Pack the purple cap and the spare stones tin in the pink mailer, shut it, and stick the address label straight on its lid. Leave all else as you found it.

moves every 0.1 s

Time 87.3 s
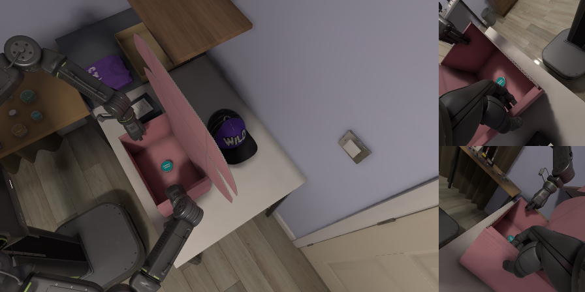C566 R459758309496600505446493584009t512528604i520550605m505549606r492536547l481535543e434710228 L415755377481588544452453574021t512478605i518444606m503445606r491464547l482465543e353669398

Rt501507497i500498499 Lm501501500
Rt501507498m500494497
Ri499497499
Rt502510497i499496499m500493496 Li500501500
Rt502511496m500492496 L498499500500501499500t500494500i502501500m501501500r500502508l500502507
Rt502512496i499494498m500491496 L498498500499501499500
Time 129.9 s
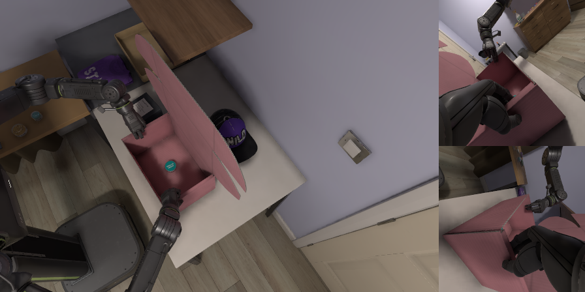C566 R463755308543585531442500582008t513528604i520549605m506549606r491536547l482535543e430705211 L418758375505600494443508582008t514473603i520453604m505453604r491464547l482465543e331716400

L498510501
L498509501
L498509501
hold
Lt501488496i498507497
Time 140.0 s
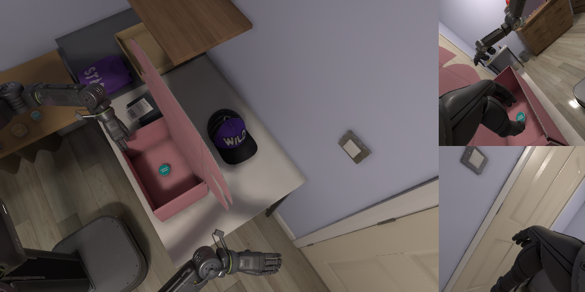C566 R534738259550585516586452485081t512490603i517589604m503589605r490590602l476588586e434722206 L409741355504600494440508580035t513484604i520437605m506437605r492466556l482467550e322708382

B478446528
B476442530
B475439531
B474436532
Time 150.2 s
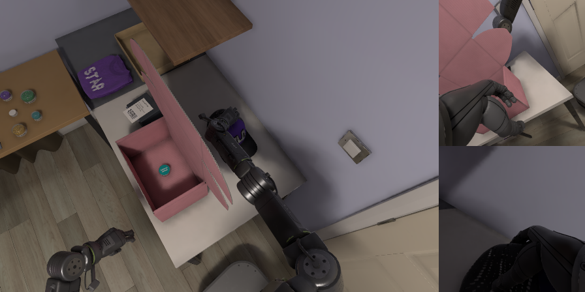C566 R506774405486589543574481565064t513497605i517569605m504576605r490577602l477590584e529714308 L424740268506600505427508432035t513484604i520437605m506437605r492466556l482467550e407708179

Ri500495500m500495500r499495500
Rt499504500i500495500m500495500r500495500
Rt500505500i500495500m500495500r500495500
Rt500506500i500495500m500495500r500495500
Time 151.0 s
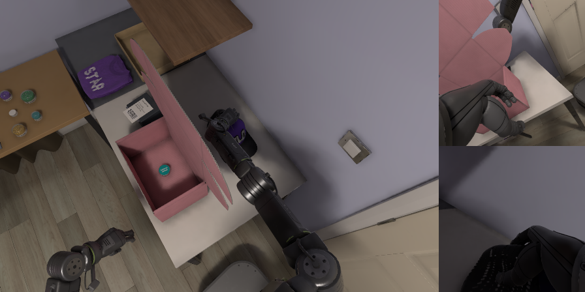C566 R506774405486589543574481565042t513507604i517558605m504564605r490565602l477590584e529714308 L424740268506600505427508432035t513484604i520437605m506437605r492466556l482467550e407708179

Rt500505500i500495500m500495500r500495500
Rt500505500i500495500m500495500r500495500
Rt500505500i501495500m500494500r500495500
Rt500505500i501494500m500495500r500495500
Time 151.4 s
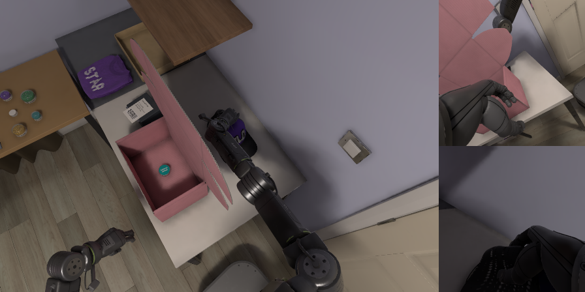C566 R506774405486589543574481565032t513511604i518553606m504558606r490560602l477590584e529714308 L424740268506600505427508432035t513484604i520437605m506437605r492466556l482467550e407708179

Rt500505500i500494500m500494500r500495500
Rt500505500i500494500m500494500r500495500
Rt500505500i500493500m500494500r500495500
Rt500505500i500493500m500494500r500494500
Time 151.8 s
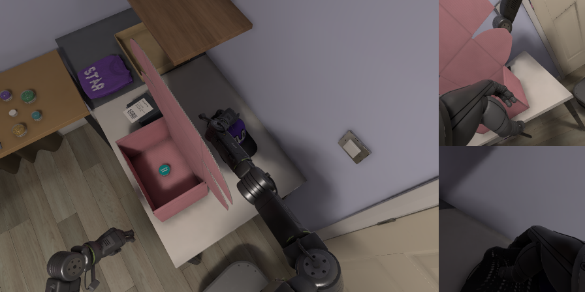C566 R506774405486589543574481565020t513516605i518547606m504551606r490556603l477590584e529714308 L424740268506600505427508432035t513484604i520437605m506437605r492466556l482467550e407708179

Rt500505500i500492499m500494500r500494500
Rt500505500i500492498m500494500r500493499
Rt500505500m500494500r500493499
Rt500503500m500494500r500493499
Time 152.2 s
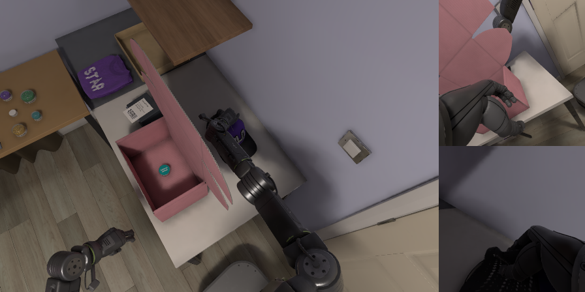C566 R506774405486589543574481564010t513519605i518539605m504544606r489550603l477589585e529715308 L424741268506600505427508432035t513484604i520437605m506437605r492466556l482467550e407708179

Rt499500499m500494499r500494499
Rt500508498i499497498m500497498r500492499
Rt500511498i499496498r500491500
Rm500500499
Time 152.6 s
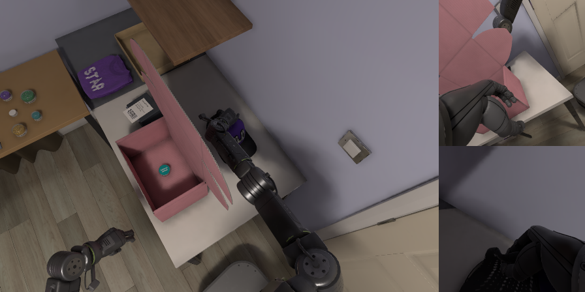C566 R506774405485589543574481564004t513522604i517537603m504540604r488543604l477589585e529715308 L424740268506600505427508432035t513484604i520437605m506437605r492466556l482467550e407708179

hold
Rr502495498
Rt500509498i499496499m500499500r502494497
R502501499t500510497i499495498
Rt500511497m500499499r501495498
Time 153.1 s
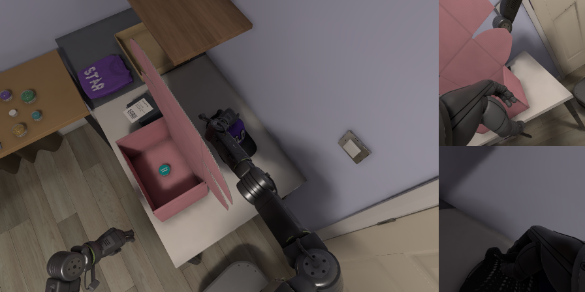C566 R506774405486589543574480565003t513522604i517536603m504540604r489542604l477589585e528714308 L424741268506600505427508432035t513484604i520437605m506437605r492466556l482467550e407708179

Rt501513497i500495498m500498499
R502500498t501515496i500495497r501495498l499498501
R502499498t501516496i499494497
R502497498t501517495m500498499
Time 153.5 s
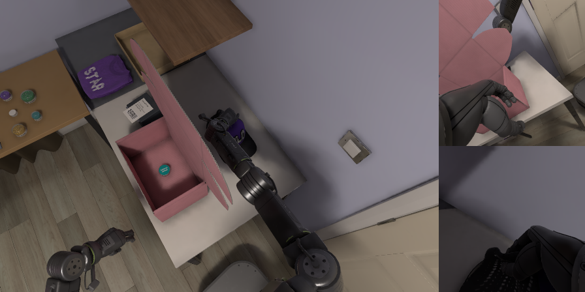C566 R506774405486589543574480564002t513523604i518537604m504539604r489542604l477589585e529715308 L424741268506600505427508432035t513484604i520437605m506437605r492466556l482467550e407708179

R502493498t501517495i499491496l499499501
R502487498t502518494m500497499r502494497
R502478498t502520494i501490496
R502468498t502521493i500490495
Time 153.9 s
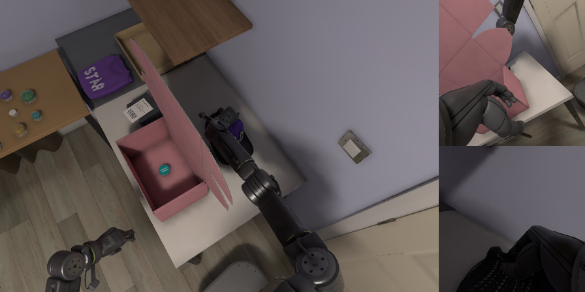C566 R506770405485589543574481564001t513523604i516537604m503538604r490540603l476588586e534719307 L424741269506600505427508432035t513484604i520437605m506437605r492466556l482467550e407708179

R502459498t502522492m501497498
R502453498t502524491i498489494m501496498l500499501e516500505
R502450498t501525491i498488494m501495498
R501450498500499500500t501526490
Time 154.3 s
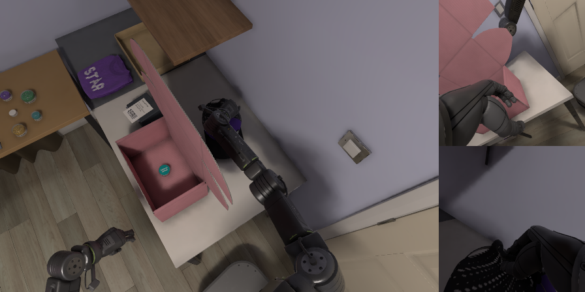C566 R506755405485589544574481564001t514524604i518538604m504538604r490538602l476586587e540721308 L424741269506600505427508432035t513484604i520437605m506437605r492466556l482467550e407708179

R499453500500496500500t502527489i497487493m500494497
R497457503501491500500t502528488i498486492
R492464502501481500500t503529487i498485492m500493496
R487469498500473500500t503529487i497484491m501493496
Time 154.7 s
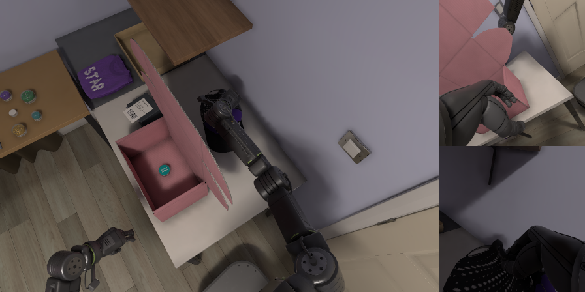C566 R505740406481588542567481571000t514525604i518539604m504538605r490538602l476586587e544719310 L424741269506600505427508432035t513484604i520437605m506437605r492466556l482467550e407708179

R482469486500469500500t503530486r500497498
R479467475500470500500t503531485i497483490m500492495
R481468470501476501500t503532484i497482490m501492495
R486474472500483501500t503533483
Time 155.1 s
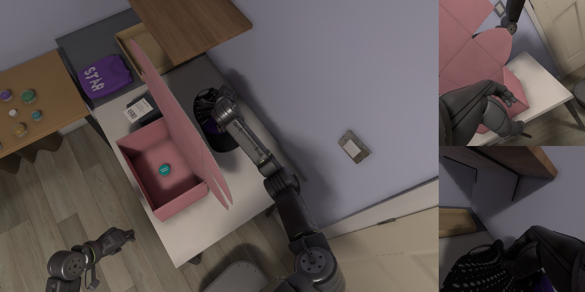C566 R498729400467588534539480590000t515526604i518539605m503537604r490537601l476586587e551721310 L424740269506600505427508432035t513484604i520437605m506437605r492466556l482467550e407708179

R493484481i497481489r501498499
hold
Rm501492495
hold
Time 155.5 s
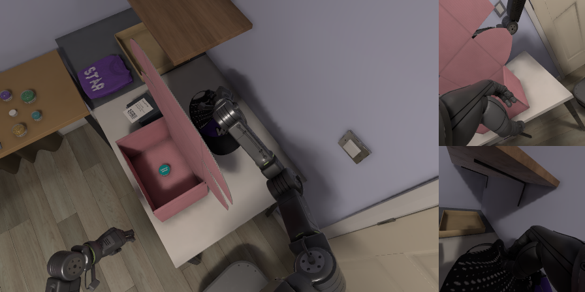C566 R496726395465588531532481593000t514526604i518539605m504537604r490537601l476586587e553722310 L424741269506600505427508432035t513484604i520437605m506437605r492466556l482467550e407708179

hold
hold
hold
R500499499
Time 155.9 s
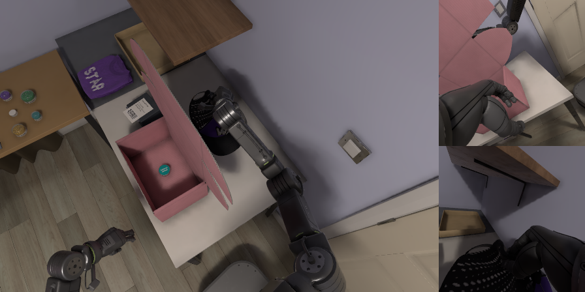C566 R496726395464588531532481593000t514526604i518539605m504537604r490537601l476586587e553722310 L424741269506600505427508432035t513484604i520437605m506437605r492466556l482467550e407708179

hold
Rt503532484
hold
hold
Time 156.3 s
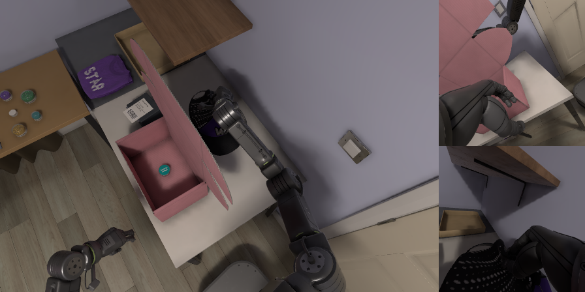C566 R495726395464588531532481593000t514527604i518540605m504537604r490537601l476586587e553722310 L424741269506600505427508432035t513484604i520437605m506437605r492466556l482467550e407708179

hold
hold
hold
hold
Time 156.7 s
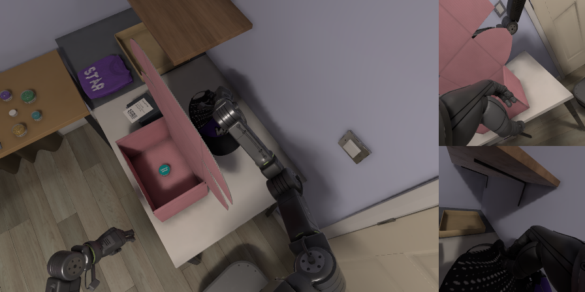C566 R495726395464588531532481593000t514527604i518540605m504537604r490537601l476586587e553722310 L424741269506600505427508432035t513484604i520437605m506437605r492466556l482467550e407708179

hold
B500501499
B500502498
B500502497
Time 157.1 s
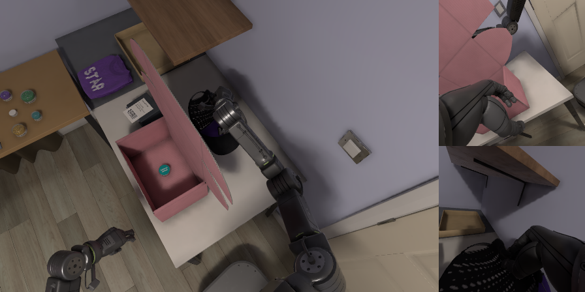C566 R496726395464588531533481593000t514528604i518541605m504537604r490537601l476586587e553722309 L424741269506600505426508433035t513484604i520437605m506437605r492466556l482467550e406708179

B499502497
B499503497
B500503497
B500503496
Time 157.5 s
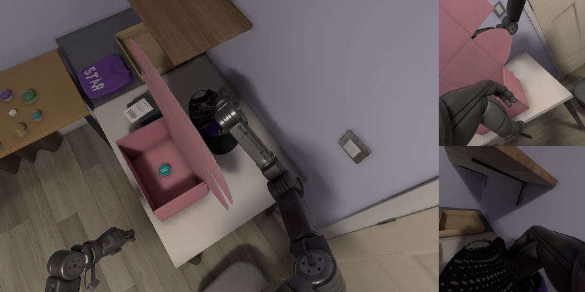C566 R497726394465588531533481592000t514528604i518541605m504537605r490537601l476586587e553722308 L424740269506600505426508433035t513484604i520437605m506437605r492466556l482467550e405708179

B499504495
B499504495
B500504495
B500504495
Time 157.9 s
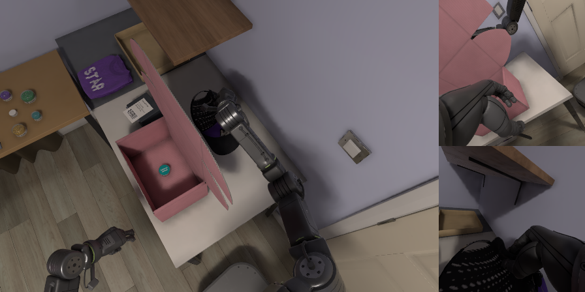C566 R499726393465588532535481592000t514528604i518541605m504537605r490537601l476586587e554722307 L424740269506600505425508434035t513484604i520437605m506437605r492466556l482467550e404708180

B499505494
B499505494
B499505494
B499505494
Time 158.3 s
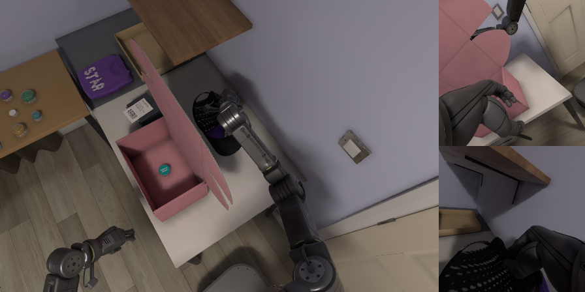C566 R501726392466588532536481591000t514528603i518541605m504538605r490537601l476586587e554722305 L424741269506600505424508436035t513484604i520437605m506437605r492466556l482467550e403708181

B499505493
B499506493
B499506494
B499506494
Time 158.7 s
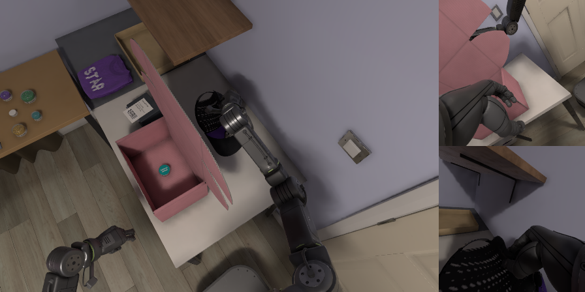C566 R503726391466588533538481591000t514528603i518541605m504538605r490537601l476586587e555722302 L424741269506600505423508437035t513484604i520437605m506437605r492466556l482467550e401708181

B500505493
B500505493
B499505493
B499505494
